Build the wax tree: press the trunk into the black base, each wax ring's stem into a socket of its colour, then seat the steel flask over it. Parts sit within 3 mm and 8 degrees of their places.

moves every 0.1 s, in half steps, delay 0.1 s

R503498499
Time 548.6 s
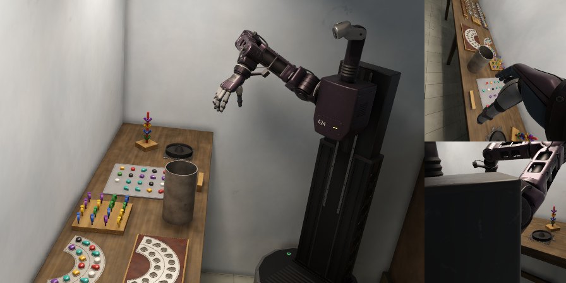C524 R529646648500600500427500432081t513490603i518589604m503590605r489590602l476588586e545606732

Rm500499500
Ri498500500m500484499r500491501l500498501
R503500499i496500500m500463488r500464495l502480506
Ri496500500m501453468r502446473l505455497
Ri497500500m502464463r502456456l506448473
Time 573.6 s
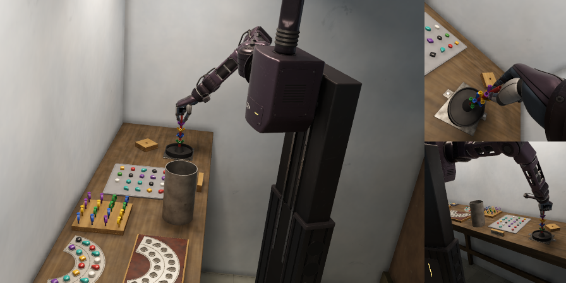C524 R485688709495600499400495506000t513532604i513550606m505537557r492534551l482534546e549596695

R497514501
R497504501
R497496501
R498492499
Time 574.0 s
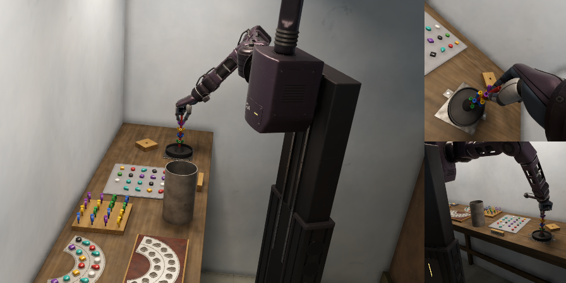C524 R484688709496600498400496506000t513531604i513549606m505537558r492534551l482534546e549595695

hold
Ri501496498
hold
hold
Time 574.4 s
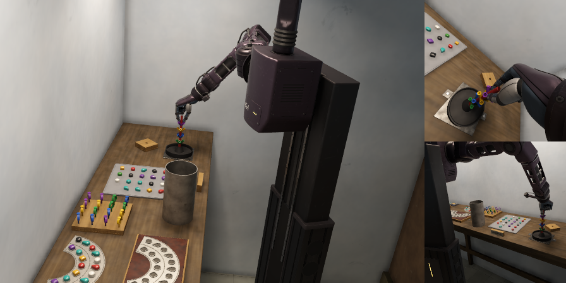C524 R484688709496600498400496506000t513530605i513549605m505537558r492534551l482534546e549594695

R499496497
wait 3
Rt500503499i500498500
Rt500501500i500500501
Rt500498500i500502500
Rt500496500i500504499
Rt500491499i499508499m500500501r500500501l500500501
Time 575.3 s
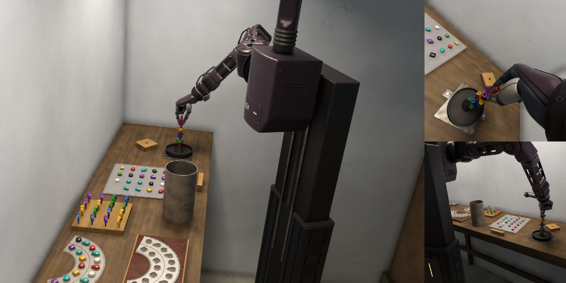C524 R484687709496600498400496506003t513528605i514551605m505537558r492534551l482534546e549593695

Rt500493500i499506500m500499503r500500502l500499502
hold
Rt500499500m500500503r500500502l501499502
R499488497r500500502
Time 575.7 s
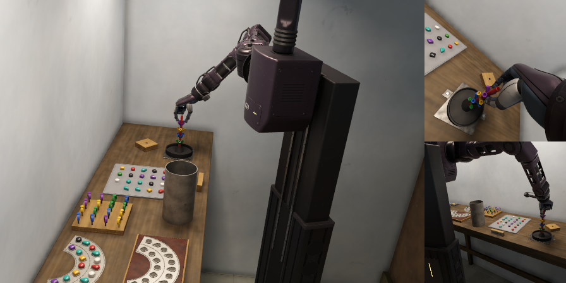C524 R484687709496600498400496506013t513521605i513557605m505536560r492534553l482533548e549593695

R499468497l500500501
R493452492497498501500m500500501r500500502l500500501
R482448479490496501500l500500501
R466468462481494505500
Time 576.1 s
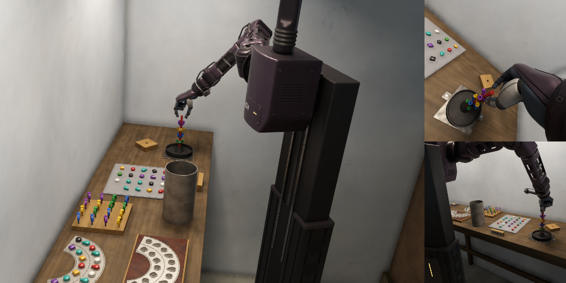C524 R484681709495600497400496505012t513522605i513557605m505536562r492534555l482533549e549589695

R448506441473492508500
R439532422473494508500
R439534404479496504500
R446520389488502500500
